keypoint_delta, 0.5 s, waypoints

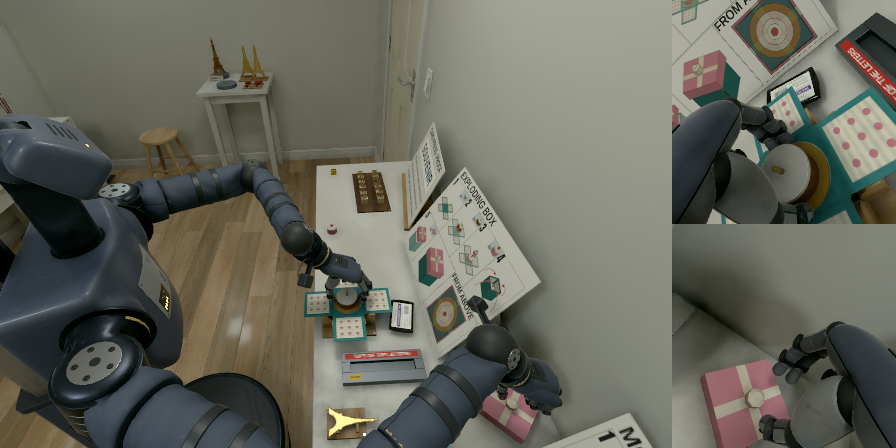R 321 670 286, 0 100 0, 100 0 2, 38, tips 15 20 125, 24 73 126, 6 73 125, -10 40 66, -21 39 60. L 3 683 534, 1 100 0, -100 1 -3, 57, tips 15 -9 125, 24 -81 125, 7 -82 126, -10 -41 59, -22 -41 54. Base. Camera 756, -2 64 77, 100 4 0

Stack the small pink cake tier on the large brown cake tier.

R500500500504500500495500500t500500500i500500500m500499499r500500500l500500500 L498457516505499500496499500t500498500i500500500m500501500r500501505l500501505 B500500500
